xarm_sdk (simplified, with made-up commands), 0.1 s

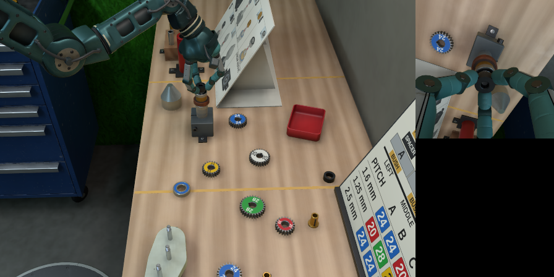R 602 36 151, -1 0 -100, -83 56 1, 20, tips 0 -18 152, 16 9 152, -15 9 152. Base. Camera 204 -832 858, 31 66 -68, 89 -45 -3
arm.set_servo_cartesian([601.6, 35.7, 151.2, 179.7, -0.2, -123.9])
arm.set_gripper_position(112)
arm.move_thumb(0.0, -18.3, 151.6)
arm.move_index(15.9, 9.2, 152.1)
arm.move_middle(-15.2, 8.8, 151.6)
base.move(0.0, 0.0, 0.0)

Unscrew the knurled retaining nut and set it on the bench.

arm.set_servo_cartesian([601.8, 35.7, 152.1, 180.1, 0.1, -98.9])
arm.set_gripper_position(28)
arm.move_thumb(0.0, -5.3, 145.4)
arm.move_index(-2.8, -1.1, 141.5)
arm.move_middle(2.0, -0.7, 141.5)
